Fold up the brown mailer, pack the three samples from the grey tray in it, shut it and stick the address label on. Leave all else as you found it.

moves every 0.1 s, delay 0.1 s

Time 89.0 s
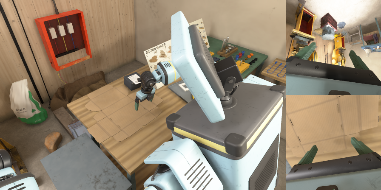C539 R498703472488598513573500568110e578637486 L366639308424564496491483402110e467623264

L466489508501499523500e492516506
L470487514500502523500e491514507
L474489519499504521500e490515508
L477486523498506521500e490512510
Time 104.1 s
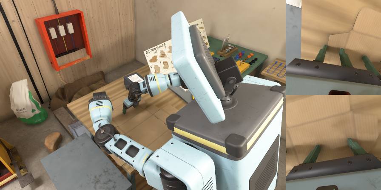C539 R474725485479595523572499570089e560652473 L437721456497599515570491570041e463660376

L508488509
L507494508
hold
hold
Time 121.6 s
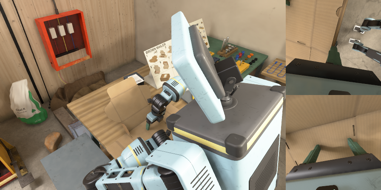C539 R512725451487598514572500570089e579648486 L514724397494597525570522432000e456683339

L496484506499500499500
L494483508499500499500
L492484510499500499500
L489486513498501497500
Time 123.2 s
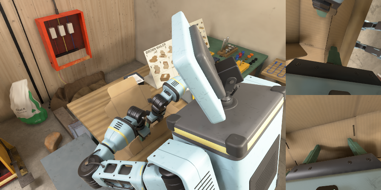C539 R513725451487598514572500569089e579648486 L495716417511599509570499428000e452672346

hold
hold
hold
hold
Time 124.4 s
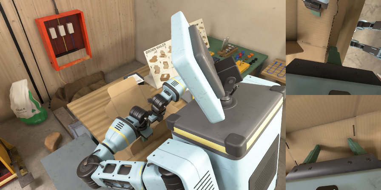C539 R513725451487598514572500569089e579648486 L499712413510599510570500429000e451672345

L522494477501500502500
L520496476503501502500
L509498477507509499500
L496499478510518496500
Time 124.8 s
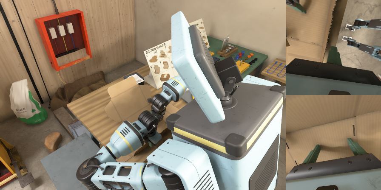C539 R513725451487598514572500569089e579648486 L508710402508599514568505427000e451673343

L487499478511523494500
L483499479513526493500
L480502482516527494500
L479506484518526495500
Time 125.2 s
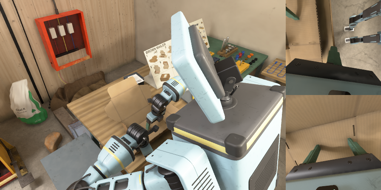C539 R513725451487598514572500569089e580648486 L502709393523593527539516409000e447669319

L480508485519524497500
L480509487520522498500
L482509489519520498500
L483508489517518498500
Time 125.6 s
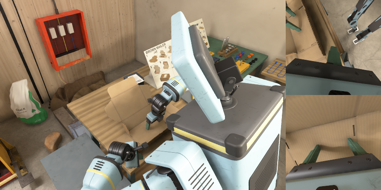C539 R513725451487598514572500569089e580648486 L493713386539582541507542409000e450660292

L485506491515516499500
L491504495509509500500
hold
hold
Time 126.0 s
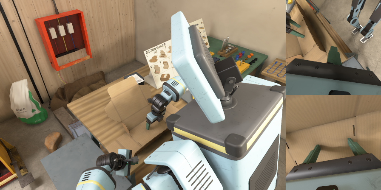C539 R513725451487598514572500569089e580648486 L488715382548574547492557418000e453656283

hold
hold
L497504514506506500500
L494508527511512501500e494517521
L499508531508509502500e493518527
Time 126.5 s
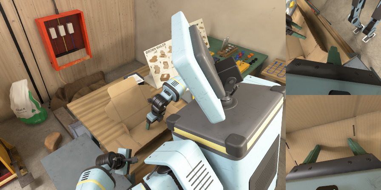C539 R513725451487598514572500569089e579648486 L488716386551572548487562422000e453657284

L505504531503504502500
L499500532500503504500
L488497534499504507500
L490496537497504509500
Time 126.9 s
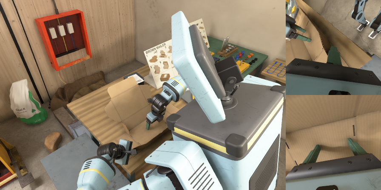C539 R513725451487598514572500569089e579648486 L487717400551572547477564427000e450665297

L497497539496503510500
L508497536495504511500
L517498531494505512500
L525501525495505512500
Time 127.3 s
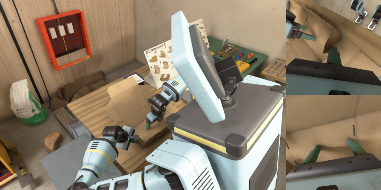C539 R513725451487598514572500569089e580648486 L488716415542582538463554425000e447668317

L530504518496506511500
L530505509497505508500e503501533
L525505503498504505500
L518505499499503503500
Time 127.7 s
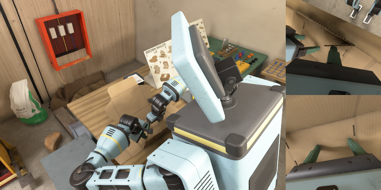C539 R513725451487598514572500569089e579648486 L500717422532590530450543425000e448669335

L509502499500503502500
L487495500
L467486502
L457480498
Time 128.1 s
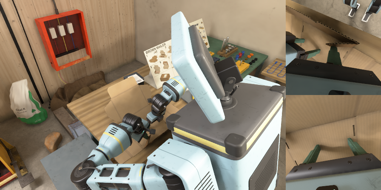C539 R513725451487598514572500569089e579648486 L499716422531591529446542427000e448669338

L459480493
L475488495
L492496499
L500500501
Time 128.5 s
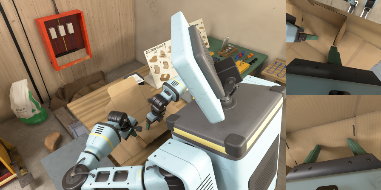C539 R513725451487598514572500569089e580648486 L485709419531590529447542427000e445663330

hold
hold
hold
L500501501
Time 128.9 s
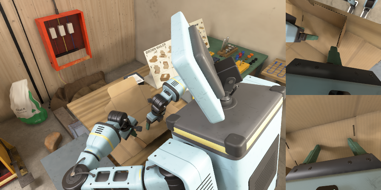C539 R513725451487598514572500569089e579648486 L485709419531590529447542427000e445663330

hold
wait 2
R513492503494503501460 L501500501498502506540
R522474508489508504460 L502499502497504513540
R523467519486512507460 L504497504497505515540
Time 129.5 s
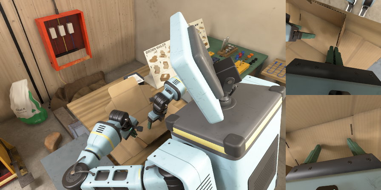C539 R516722452487599509575504566078e582648488 L485709420526593527443537427010e445662332

R525475526482514506460 L504498503497506515540
R525484533479515506460 L502500503497506515540
R525487537478516507460e565499503 L502502506497505514534
R525489540478516507472 L507508515496503512500
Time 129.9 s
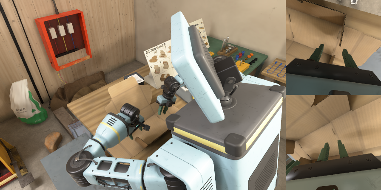C539 R527712464477596486586527544021e608645494 L487708421506598521430519431068e445659341

R522491540478516507500 L512513525495501511500
R514499541477517506500 L514520531495500510500
R503504543476518506500 L513522532496500508500
R494510543475518506500 L509524522497500505500
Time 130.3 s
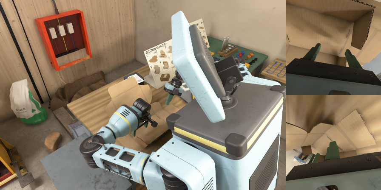C539 R534709482461584462589545508000e630646493 L492715433491599514427503432080e452659359

R488514542477517506500 L504524510
R481523531484512504500 L501524503
R477529520491507502500 L501522501
R484521509 L501514501
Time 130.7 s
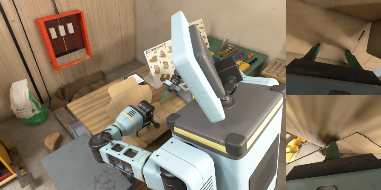C539 R528717498446568450584548476000e625656492 L493724437488598513427500432080e458663367

R494509502 L500513500
hold
hold
hold
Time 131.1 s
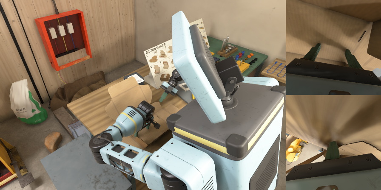C539 R525721499445567449584548474000e619660491 L493724437488598513427500432080e458664367

hold
R499500502
R499500503
R499500503499500500500
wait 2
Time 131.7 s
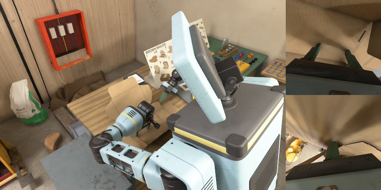C539 R525720500446567449584548473000e619660491 L493724437488598513427500432080e458664367

hold
R490502489e497497501
R484502478501500500500
R493496473504498500500
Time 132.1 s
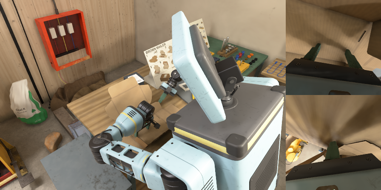C539 R523721496446567449584548473000e618659491 L493724437488598513427500432080e458664367

R507489472507495500500
R510485470510493499500 L500512500500500500500
R506486467513492497500
R497487466514490497500
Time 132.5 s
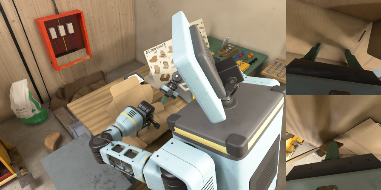C539 R525716483450574454586550486000e624655492 L493724437488598513427500432080e458664367

R488491467514490496500
R480496471513490495500
R473502476512489495500e458489503
R470508483512489495500
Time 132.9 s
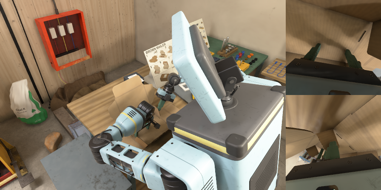C539 R519713469461585465589545510000e618648494 L493724437488598513427500432080e458664367

R470512490511490496500
R475513497507491499500
R483511501503493501500
R498501502501495502500
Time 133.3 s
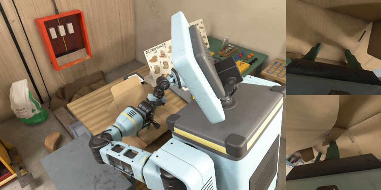C539 R508717465469591471588539529000e599647493 L493724437488598513427500432080e458664367

R513489501501497501500
R526479506
R534475512500500501500
R540480515498501502500
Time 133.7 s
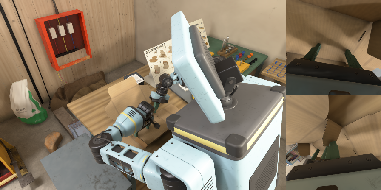C539 R515711466469591472586540533000e604645494 L493724437488598513427500432080e458664367

R543489514495501503500
R546499511493501505500
R549505507491502507500e561503489
R550508499490502508500e561502484
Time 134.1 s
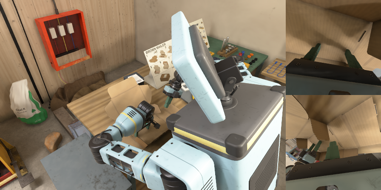C539 R535707471462586466583548528000e628644493 L493724437488598513427500432080e458664367

R549507491490502508500e558502479
R548507485490502508500e554500475
R545508481490502507500
R534519476492502505500
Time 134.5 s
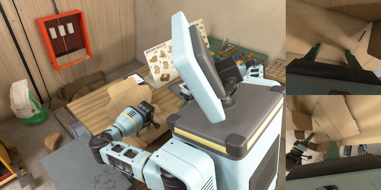C539 R557710466451574455577561516000e654644485 L493724437488598513427500432080e458664367

R521527475495501503500
R509519485
R502507496
hold
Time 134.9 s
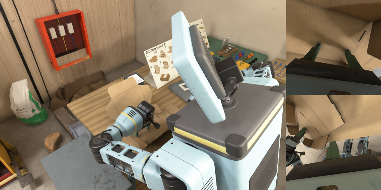C539 R565717458447569451575565511000e663645479 L493724437488598513427500432080e458664367

hold
R488504491
R476507483
R470503494502498500500
R469497511505497500500
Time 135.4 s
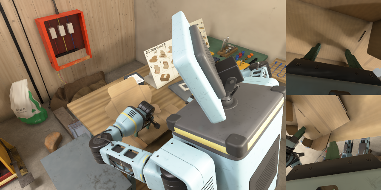C539 R560719453447569451575565512000e658647481 L493724437488598513427500432080e458664367

R467493517507496498500e469500516
R465492513508496496500e464498517
R463493505509496495500e459496517
R464495496510496494500
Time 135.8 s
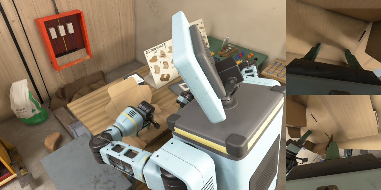C539 R546716458452576455576561522000e644648488 L493724437488598513427500432080e458664367

R467498486510496494500
R472501479511495494500
R480505473510494494500
R487507470508494495500
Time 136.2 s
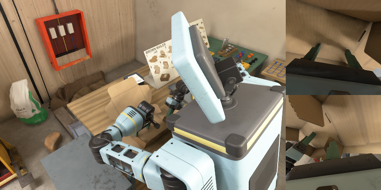C539 R532715452462586465579549537000e624647494 L493724437488598513427500432080e458664367

R495509474505496497500
R499507483503497499500
R499501498
R498494512501499500500
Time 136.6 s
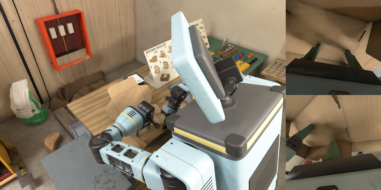C539 R529718442469591471578542547000e611648494 L493724437488598513427500432080e458664367

R502487527500499500500
R509482537500499500500
R516481542502498499500e528483500
R522486543505497496500
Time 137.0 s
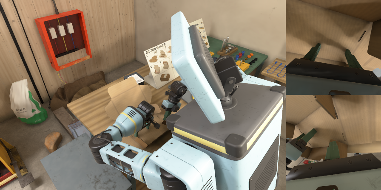C539 R531713451469591472577541548000e617644494 L493724437488598513427500432080e458664367

R529494543508495492500
R533500545511493489500
R535503546513492488500
R535505544514493488500e513491498
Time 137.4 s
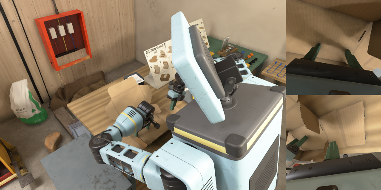C539 R543709470480596481577527558000e628639494 L493724437488598513427500432080e458664367

R532515539511495490500e510496498
R527525533508496492500e507503498
R519531523506498494500
R512531513504500496500
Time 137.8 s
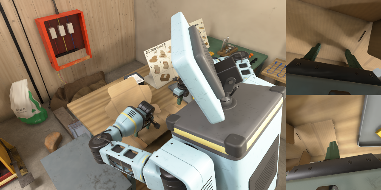C539 R557715487496600496574506567000e633638493 L493724437488598513427500432080e458664367

R506528506502500497500
R501521503
R499512501
R499504501501500500500
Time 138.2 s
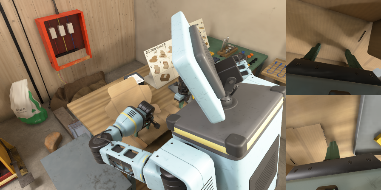C539 R560726490500600499573501568000e631642493 L493724437488598513427500432080e458664367

hold
hold
R496503497
R494501494
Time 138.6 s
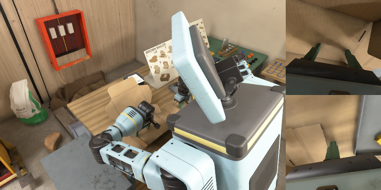C539 R560726490500600500573500568000e631642493 L493724437488598513427500432080e458664367

R492501492
R493501495
R495501497
hold
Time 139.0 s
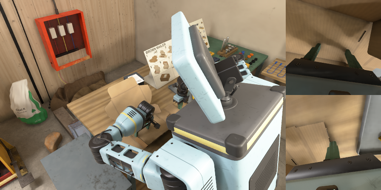C539 R558726488500600501574499568000e629642493 L493724437488598513427500432080e458664367

hold
R496499498
R496496498
R496492498
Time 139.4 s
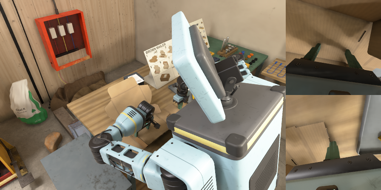C539 R558726488501600501574499568000e629642493 L493724437488598513427500432080e458664367

R495488497
R494486496
R493485495
R492486494
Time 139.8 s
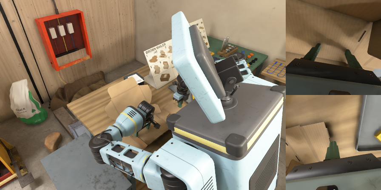C539 R558721487501600501574499568000e630640493 L493724437488598513427500432080e458664367

R491488493
R493493495
hold
hold
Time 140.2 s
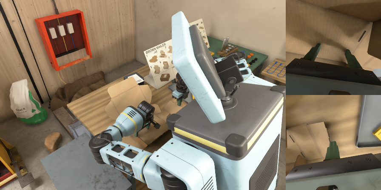C539 R556716486501600501574499568000e629639493 L493724437488598513427500432080e458664367

R503502504
R509505510
R510514511498500502500e512503497
R507522508497500503500e509505498
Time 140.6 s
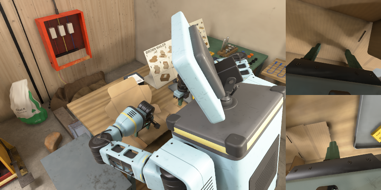C539 R559718488500600500573500568000e631639493 L493724437488598513427500432080e458664367

R502521504497500503500
R498516500497500503500
R494507497497500504500
R493502495496500504500
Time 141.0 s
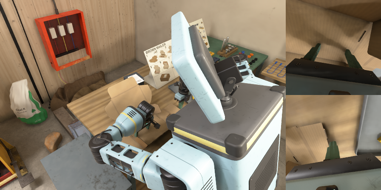C539 R559726489495600496573507568000e633642492 L493724437488598513427500432080e458664367

R495497496496500505500
R496492497497500506500
R495488496496500509500
R493487495495500511500
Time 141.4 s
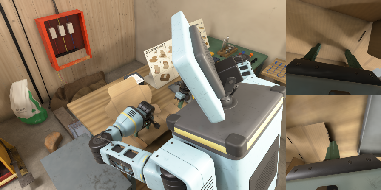C539 R558723488487599491573516567000e636642492 L493724437488598513427500432080e458664367

R491488493495500511500
R489490491494500510500
R485494487493500509500
R482500484493499508500
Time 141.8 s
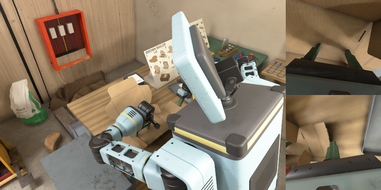C539 R556718486472595484570531564000e643642489 L493724437488598513427500432080e458664367

R480509483494499506500
R483514486495500505500
R485515487
R485520487499500502500e484504505
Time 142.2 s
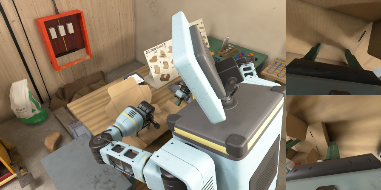C539 R549719480463590477567543561000e642644490 L493724437487598513427500432080e458664367

R487521488e485505504
R489521489500500499500
R498502503500500500510 L497502502500500500500
R498503504500500500505
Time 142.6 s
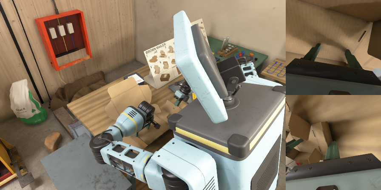C539 R548718479461589477566544561000e640643490 L493724437487598514427500432080e458663366

L497502502500500500500
R497502497
hold
hold
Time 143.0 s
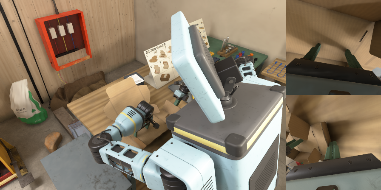C539 R547718480461589477566544561000e641643490 L492724438487598514427500432080e457663366

R501500499497498501500 L500507499
R501496499495497502500 L500511499499499499500
R498497497494498504500
R494503494494499505500 L500511499
